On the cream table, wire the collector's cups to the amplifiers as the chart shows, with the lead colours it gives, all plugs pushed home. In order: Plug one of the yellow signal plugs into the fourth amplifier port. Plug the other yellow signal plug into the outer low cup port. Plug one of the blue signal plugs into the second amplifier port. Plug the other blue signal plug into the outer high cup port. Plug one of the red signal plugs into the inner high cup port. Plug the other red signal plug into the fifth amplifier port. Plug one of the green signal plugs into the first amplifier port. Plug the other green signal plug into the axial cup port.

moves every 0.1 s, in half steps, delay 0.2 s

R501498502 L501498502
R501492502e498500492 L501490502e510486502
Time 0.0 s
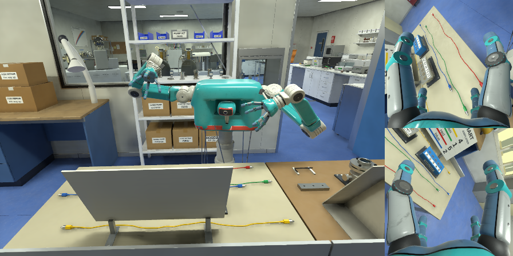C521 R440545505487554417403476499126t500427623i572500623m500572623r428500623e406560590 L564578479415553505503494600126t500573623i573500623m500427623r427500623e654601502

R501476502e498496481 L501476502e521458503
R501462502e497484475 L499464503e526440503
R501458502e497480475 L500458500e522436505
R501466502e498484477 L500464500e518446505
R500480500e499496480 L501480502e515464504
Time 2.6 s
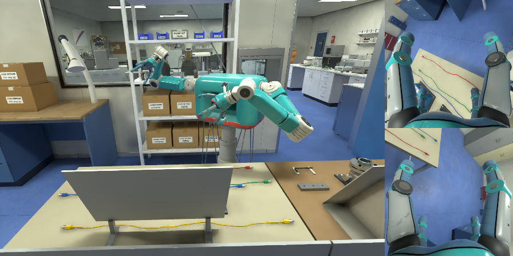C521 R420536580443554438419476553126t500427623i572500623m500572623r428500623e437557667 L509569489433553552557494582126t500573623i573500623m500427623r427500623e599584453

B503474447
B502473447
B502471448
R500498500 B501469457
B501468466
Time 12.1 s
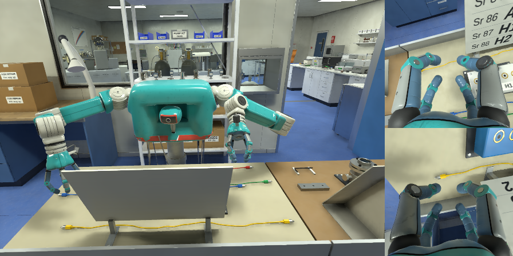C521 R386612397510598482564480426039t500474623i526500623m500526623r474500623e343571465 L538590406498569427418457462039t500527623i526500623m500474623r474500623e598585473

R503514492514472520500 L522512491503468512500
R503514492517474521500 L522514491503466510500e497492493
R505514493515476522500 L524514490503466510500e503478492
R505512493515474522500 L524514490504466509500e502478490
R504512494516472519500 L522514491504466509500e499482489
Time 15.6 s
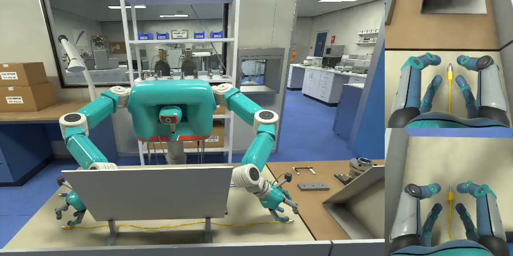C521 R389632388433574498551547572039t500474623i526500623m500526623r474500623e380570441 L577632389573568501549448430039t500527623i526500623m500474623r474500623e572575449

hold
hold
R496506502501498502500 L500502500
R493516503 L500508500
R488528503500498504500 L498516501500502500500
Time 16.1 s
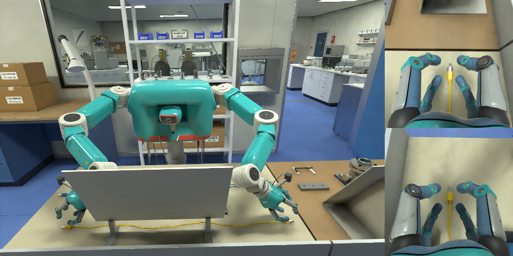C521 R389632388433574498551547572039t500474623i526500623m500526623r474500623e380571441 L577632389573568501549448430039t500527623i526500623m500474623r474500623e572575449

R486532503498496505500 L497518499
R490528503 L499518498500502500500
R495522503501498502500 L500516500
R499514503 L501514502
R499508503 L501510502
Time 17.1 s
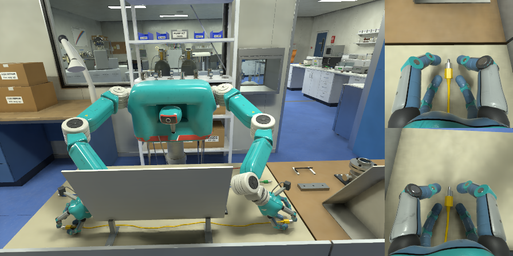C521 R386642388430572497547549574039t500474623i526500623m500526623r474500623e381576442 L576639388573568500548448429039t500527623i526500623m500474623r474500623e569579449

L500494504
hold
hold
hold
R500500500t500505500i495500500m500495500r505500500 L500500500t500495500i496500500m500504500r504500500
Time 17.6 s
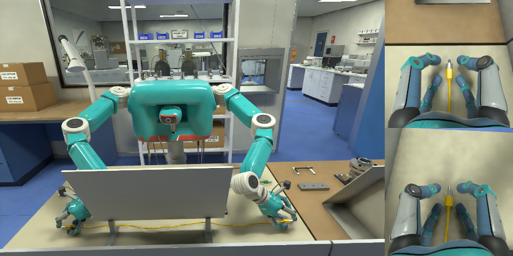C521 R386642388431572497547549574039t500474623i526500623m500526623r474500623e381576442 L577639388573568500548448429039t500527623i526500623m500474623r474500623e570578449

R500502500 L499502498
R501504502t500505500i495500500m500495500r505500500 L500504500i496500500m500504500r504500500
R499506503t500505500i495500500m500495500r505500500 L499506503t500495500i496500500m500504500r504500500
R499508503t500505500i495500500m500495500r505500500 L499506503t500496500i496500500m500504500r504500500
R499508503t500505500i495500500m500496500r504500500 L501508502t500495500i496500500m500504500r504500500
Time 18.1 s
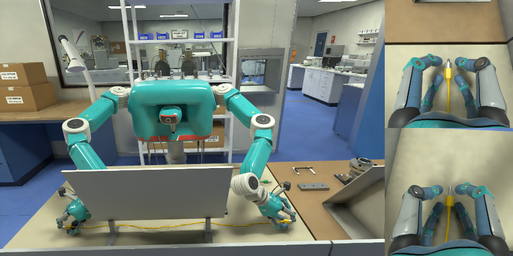C521 R386643388430572497547549574029t500479623i522500623m500521623r479500623e381577442 L576640388573568500548448429031t500522623i523500623m500478623r478500623e569579449

R501508502500500500500t500505500i495500500m500501501r499500501 L500508500t500495500i495500500m500503501r503500501
R499510503t500505500i495500500 L501508502t500495500i495500500m500498501r498500501
Rt500505500i495500500 Lt500495500i495500500
Rt500505500i494500500 Lt500495500i495500500
Rt500505500i494500500 Lt500495500i495500500
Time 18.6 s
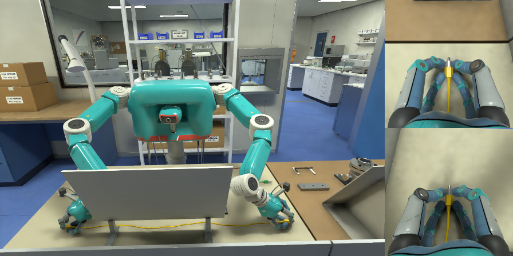C521 R386644388430572496547550573017t500486623i515500623m500517623r483500623e382577442 L576641388573568499548448429018t500514623i517500623m500483622r483500623e568580449

Rt500505500i494500500 Lt500495500i495500500
Rt500505500i494500500 Lt500495500i495500500
Rt500505500i494500500 Lt500495500i495500500
Rt500506496i490500494m500493497r507500497 Lt500495500i495500500
Rt500517488i474500480m500476486r524500486 Lt500497500i494500500
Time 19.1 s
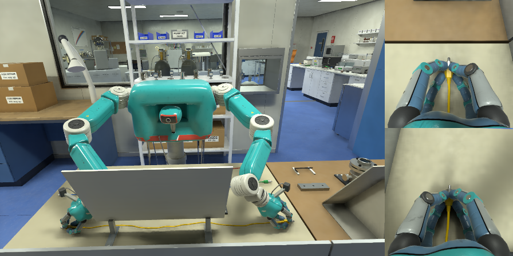C521 R386644388430572496547550573011t500493624i509500624m500517623r483500623e382577442 L576641388573568499548448429011t500507623i510500623m500482622r482500622e568580449

Rt500526477i463500463m500464471r536500471 Lt500499499i495500499m500498501r498500501
Rt500527475i461500458m500462467r539500466 Lt500487492i481500488m500515493r515500493
R501506502t500525477i463500460m500465470r536500469 L501506502t500476481i467500471m500530480r530500480
R501494502497500499500m500464468r536500468 L498496501497500499500t500470472i461500456m500538467r538500467
R504478503494500501500i463500460 L495482503493500499500t500473476i464500462m500533473r532500473
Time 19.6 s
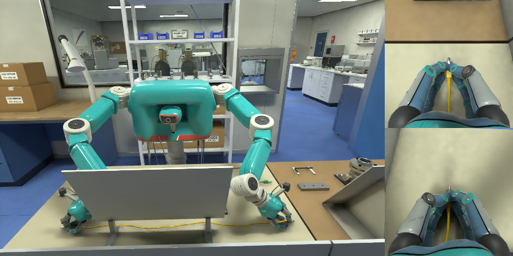C521 R386644388430571496547550573003t500497621i506500623m500514621r486500621e382577442 L576641388573568500548448429007t500505623i507500624m500484622r484500622e568580449

R506458508484500503500 L493466508485500496500i464500462m500534472r533500472
R510446515475498503500t500519485i467500469m500469476r531500476 L489458514476500496500t500479484i468500471m500529479r528500480
R510448520470498501500t500516488i470500475m500473481r527500481 L486458518469502500500t500482486i470500474m500527481r525500482e542474513
R510454520466500499500 L485460520465502501500e542464513
R509460522464500495500 L485462523463500502500e537454511
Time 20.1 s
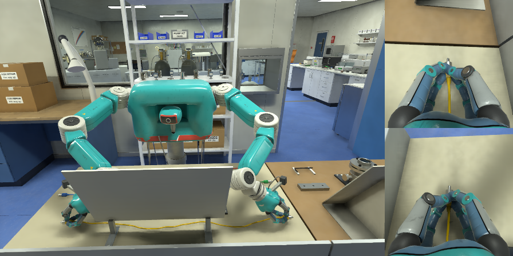C521 R387635390429569485545561566003t500498620i506500623m500514621r486500621e374572443 L574635390574566490547438437003t500501621i506500623m500485621r487500621e577575451

R508466525463500493500 L484464526464500504500e533462513
R508470525463500491500 L485466525466500508500
R510470524464500491500 L485468525465500510500e532482520
R511470523467500487500m500473480 L485470525466498512500e526476516
R510472524467500483500 L485470523467498514500e523478515
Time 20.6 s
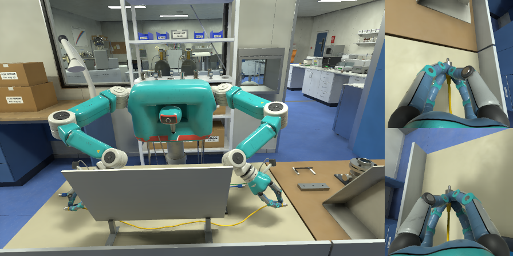C521 R390625395433563462549577541003t500498620i506500623m500514621r486500621e365569447 L570625395571562467550423461003t500501621i506500623m500485621r486500621e587566456

R509474522468502480500 L482472522468498516500e521488516
R512474521470502479500 L482472522468498517500
R514472520472502478500 L481472520469498519500
R514472520473504477500 L478472519470496521500
R514472520474504475500 L476472520472496525500
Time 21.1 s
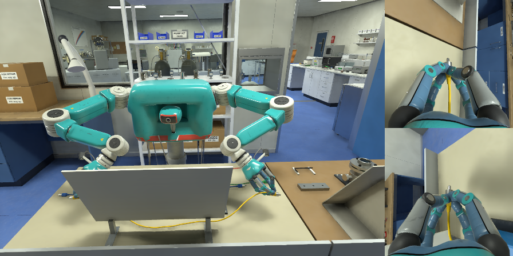C521 R394618400443560444563576517003t500498620i506500623m500514621r486500621e357568452 L565618401562559449562423487003t500501621i506500623m500485621r486500621e593563461

R516474519476504474500e481496511 L476472520475496526500
R516474519477504471500 L476474518475496526500
R518476518479504470500 L473476518476496527500
R519478517483504468500 L472478516479496530500
R521480516484504468500 L472480516480496532500
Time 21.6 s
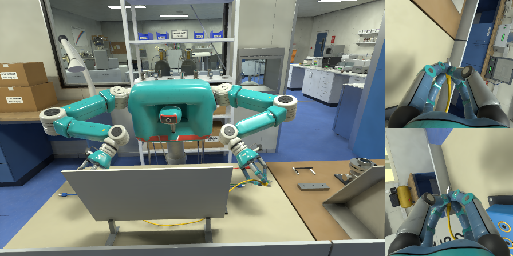C521 R398611405455558432581559497003t500498620i506500623m500514621r486500621e352569455 L558611405550558436579440507003t500501621i506500623m500485621r486500621e598563466

R520484515484504468500 L469484515482498531500
R520488515486504467500 L469486513484498532500
R521490512490504465500 L468490511485498534500e510526515
R523494511492502464500 L466494512488500535500e508554521
R527496509492502464500 L465496510491500536500e502574523
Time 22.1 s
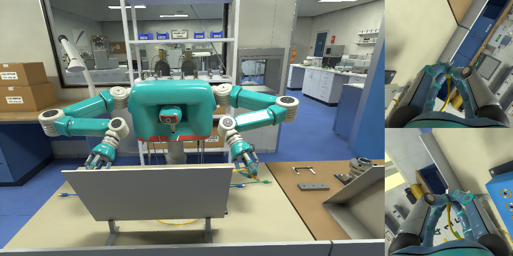C521 R405607409471559425595530487003t500498620i506500623m500514621r486500621e349572458 L549607409534559427593469518003t500501621i506500623m500485621r486500621e601567469

R527496509494502465500 L462498509493500537500e495578522
R529498508498500463500 L461498508495500536500e491576522
R529500508500498464500 L459500507498500537500e485574520
R529500508500500464500 L459500507500500538500e482568518
R529502508503500465500 L459502507504502536500e479564517
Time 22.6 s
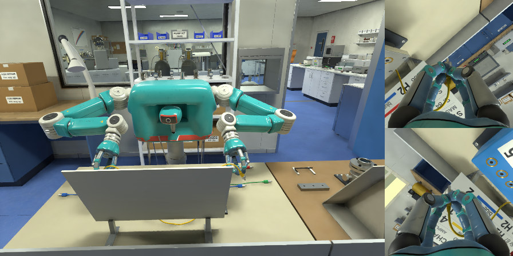C521 R413607410491562422599495484003t500498620i506500623m500514621r486500621e347576462 L538607411512563423598504519003t500501621i506500623m500485621r486500621e599587475

R530504508508498465500 L460502508507502537500e475560517
R528504507510498466500 L461504508508502536500e472556516
R525516510511498468500 L464510508511500532500e471554514
R523528511512498470500 L465518510515500531500e469550515
R518538509511500477500 L471526509514502524500e468550522
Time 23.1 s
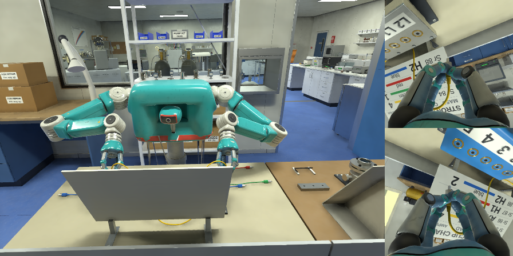C521 R421609412512566426592464483003t500498620i506500623m500514621r486500621e345582466 L527608413489568427591536520003t500501621i506500623m500485621r486500621e592603479

R512542507508500485500 L482532509510502515500e468550526
R507534505505500491500 L492528506505500506500e476540525
R501520502 L497518504e484526517
R500508500 L499508503
R501502502
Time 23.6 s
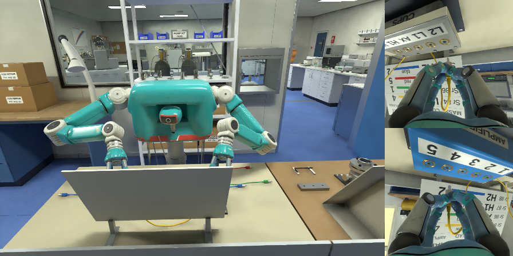C521 R425619414523569431585451479003t500498620i506500623m500514621r486500621e344588470 L521616415477572435584548524003t500501621i506500623m500485621r486500621e585615485

L500498500
hold
hold
hold
R495500504503500501500 L497502504502500499500e491506500
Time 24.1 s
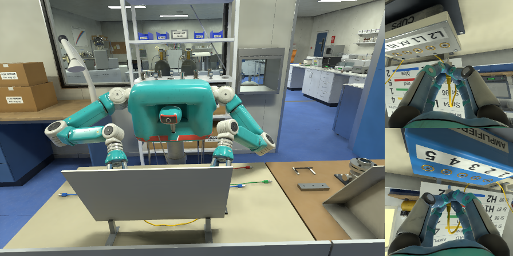C521 R425620414523569431585451479003t500498620i506500623m500514621r486500621e344588470 L521617415477572434584548524003t500501621i506500623m500485621r486500621e585615485

R492506506505500502500 L495508503505500496500e480512496
R490510507505500502500 L493514503505500493500e477514498
R489514505504500503500 L493518503505500493500e478514500
R494514505 L497518504
R499514503 L499514503502500499500
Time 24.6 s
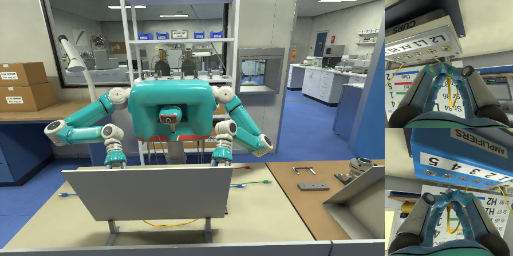C521 R423622415522571434585453478003t500498620i506500623m500514621r486500621e343588471 L519620415480575437586544525003t500501621i506500623m500485621r486500621e580618485

R501510502 L499510503
R500510500 L498510501
R500508500 L500508500
R498508501t500518486i469500472m500471478r529500478 L501508502t500481485i469500472m500528480r527500480
Rt500520483i466500467m500468474r532500474 Lt500478482i466500467m500532475r530500476
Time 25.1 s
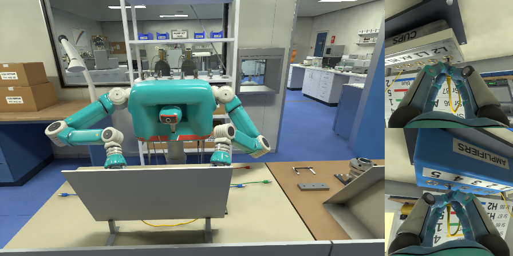C521 R423626416522572434586453478003t500498620i506500623m500514621r486500621e343590472 L519623415481576437587543526003t500501621i506500623m500485621r486500621e580619487

Rt500522481i464500462m500465470r535500470 Lt500476479i463500462m500534471r533500472
R500504500t500523479i463500460m500464468r536500468 Lt500475477i462500459m500536469r534500469
hold
R500506500 L500506500
R500510500 L500512500
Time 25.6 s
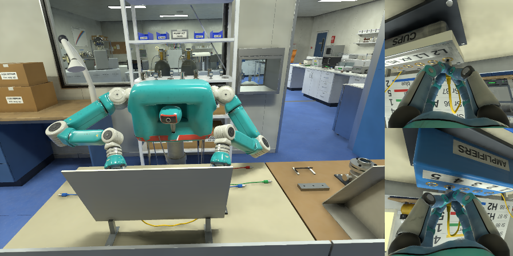C521 R423626416522571433586453478003t500498620i506500623m500514621r486500621e343590473 L519624416481575437587543525002t500501621i506500623m500485621r487500621e580619487

R500518500 L500518500
R500522500 L500522500
R500524500 L500524500
R500526500 L500526500
R500520500 L498522501t500476478
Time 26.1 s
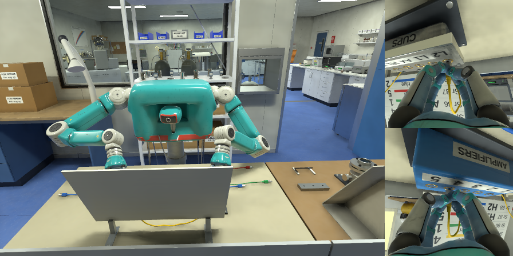C521 R423628416522571433586453479002t500498619i506500622m500514621r486500621e343591473 L519625416481575436586544525002t500501620i506500623m500485621r487500621e580620489

R500522500 Lm500536468
R500520500 L500520500
R500510500 L500512500
R500502500 L500502500
R500496500m500464467 L498498501
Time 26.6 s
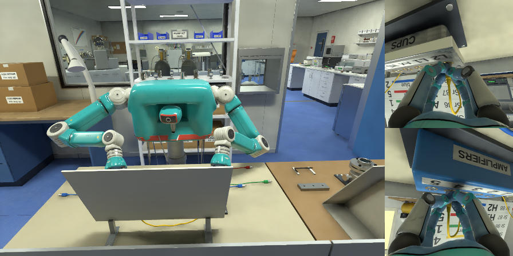C521 R423628416522570432585452479002t500498619i506500622m500514622r486500621e343591474 L519626416480574436586544525002t500500620i506500623m500485621r487500621e580620489

R500494500 L498494501
Rt500521482i464500464m500466471r534500471
R501494502t500516488i470500474m500472480r528500480
Rt500518485i468500470m500469476r530500476
Rt500521483i465500465m500466472r533500472
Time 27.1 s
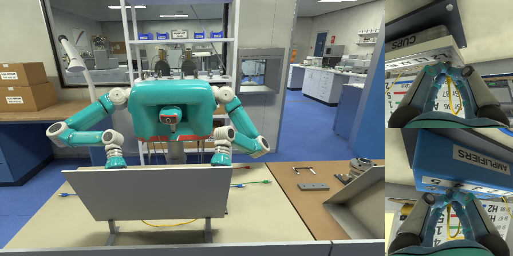C521 R423628416522572434586454478002t500498619i506500622m500514622r486500621e343591473 L519625416481576438587543526002t500501620i506500623m500485621r487500621e580620488

Rt500521481i464500463m500465470r534500470 Lt500476479i463500460m500536469r533500470
Rt500512490i474500477m500474481r526500481 Lt500486487i473500474m500528479r525500480
R501496502t500492500i498500494m500494495r506500495 L499496503t500508499i497500493m500507495r505500496
R498492505t500477503i518500500m500510501r489500501 L500492504t500523503i518500500m500491501r489500502
R496486511t500476504i520500501m500513502r486500502 L503486510i520500502m500488502r486500503
